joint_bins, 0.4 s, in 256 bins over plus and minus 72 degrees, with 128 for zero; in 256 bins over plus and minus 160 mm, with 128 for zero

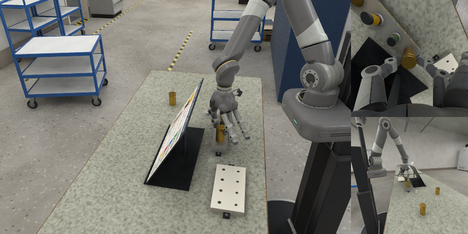R joints 62 31 63 136 -60 45 -94, 421 -34 117, 0 0 -100, -50 87 0, 37, tips 0 -33 176, 30 125 157, 0 27 179, -30 122 159. Torso joints 857. Base. Camera 652 1032 854, -3 -84 -54, -100 4 -2

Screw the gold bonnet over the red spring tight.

124 124 123 128 134 125 153 30 128 137 125 128 120 135 128 114 123 128 118 136 128 128 128 128
